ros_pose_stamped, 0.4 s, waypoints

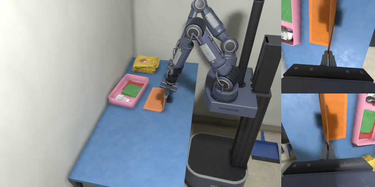R 421 -99 144, 23 5 -97, 97 -1 23, 4. L 420 144 143, 22 -5 -97, -97 0 -23, 3. Base. Camera 187 1443 1159, 24 -76 -60, -96 -28 -3
right_pose: {position: {x: 0.4213, y: -0.0992, z: 0.1444}, orientation: {x: 0.703, y: 0.702, z: 0.099, w: 0.064}}
right_gripper: {position: 0.0039}
left_pose: {position: {x: 0.4203, y: 0.1435, z: 0.1433}, orientation: {x: -0.702, y: 0.703, z: -0.098, w: 0.062}}
left_gripper: {position: 0.0031}
base: {forward: 0.0000, left: 0.0000, turn_left: 0.000}

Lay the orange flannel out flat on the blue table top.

right_pose: {position: {x: 0.3562, y: -0.0997, z: 0.0664}, orientation: {x: 0.698, y: 0.698, z: 0.129, w: 0.092}}
right_gripper: {position: 0.0000}
left_pose: {position: {x: 0.3550, y: 0.1438, z: 0.0651}, orientation: {x: -0.697, y: 0.700, z: -0.124, w: 0.094}}
left_gripper: {position: 0.0049}
